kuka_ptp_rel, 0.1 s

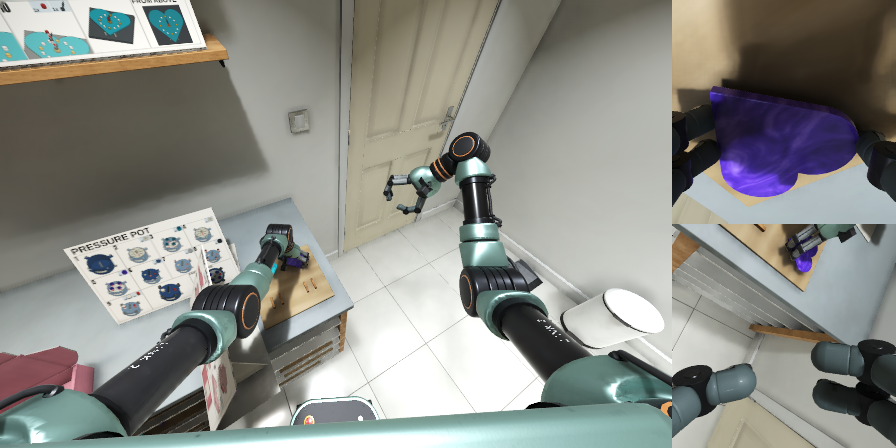R joints 44 14 77 52 -109 -48, 625 -203 1155, 12 60 -79, 44 68 58, 28, tips 0 -23 130, 12 22 131, -12 23 131. L joints 41 -8 30 -6 -59 -94, 645 142 835, 22 -4 -98, 19 98 0, 79, tips 0 51 146, 12 -45 147, -12 -46 147. Torso joints 860. Base. Head -3 48. Camera 134 -5 1620, 67 -3 -75, -5 -100 0

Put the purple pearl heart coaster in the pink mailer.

R: PTP_REL {A1 0.04, A2 -0.03, A3 -0.09, A4 -0.05, A5 0.02, A6 -0.04}
R: GRIP(28.0)
L: PTP_REL {A1 -0.73, A2 0.87, A3 4.49, A4 1.44, A5 -4.46, A6 0.13}
L: GRIP(64.5)
